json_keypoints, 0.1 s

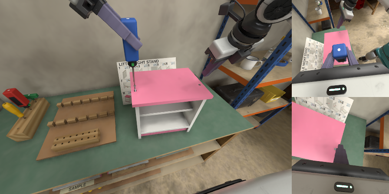R 460 -362 357, 46 -14 -88, 2 -99 17, 0. L 485 -80 488, -7 -69 -72, -99 10 0, 42. Base. Head -15 43. Camera 149 -21 585, 70 -19 -69, -26 -97 0
{"right": {"points": [404.5, -345.8, 461.8, 459.6, -352.4, 355.0, 460.1, -372.1, 358.3]}, "left": {"points": [493.5, 2.6, 574.5, 454.8, -77.0, 487.9, 516.1, -83.2, 488.2]}, "base": [0.0, 0.0, 0.000], "head": [-0.260, 0.758]}

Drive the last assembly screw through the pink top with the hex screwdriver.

{"right": {"points": [404.9, -346.0, 461.6, 460.0, -352.6, 354.8, 460.5, -372.3, 358.1]}, "left": {"points": [495.1, 1.6, 568.4, 459.8, -77.2, 481.2, 511.0, -83.1, 481.0]}}
